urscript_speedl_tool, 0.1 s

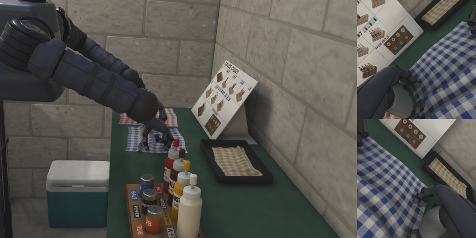R -32 590 1367, 2 100 1, 97 -2 24, 53, tips 14 12 124, 24 80 125, 6 80 125, -10 40 66, -22 39 59. L -56 582 1576, 2 100 0, -100 2 -3, 26, tips 15 -30 124, 21 -71 125, 4 -71 125, -13 -67 122, -28 -70 109. Base. Camera 605, 3 33 94, 100 -9 0

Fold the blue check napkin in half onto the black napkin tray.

speedl(in_tool([0.000, 0.000, 0.000, 0.00, 0.00, 0.00]), a=5) # right
rq_move(120) # right
set_thumb([0.000, 0.000, 0.000]) # right
set_index([0.000, 0.000, 0.000]) # right
set_middle([0.000, 0.000, 0.000]) # right
set_ring([0.000, 0.000, 0.000]) # right
set_little([0.000, 0.000, 0.000]) # right
speedl(in_tool([-0.002, -0.007, -0.028, 0.00, 0.00, 0.00]), a=5) # left
rq_move(137) # left
set_thumb([0.000, 0.070, 0.002]) # left
set_index([0.000, -0.040, 0.000]) # left
set_middle([0.000, -0.050, 0.000]) # left
set_ring([0.000, -0.060, 0.000]) # left
set_little([0.000, -0.060, 0.000]) # left
set_base([0.000, 0.000, 0.00])
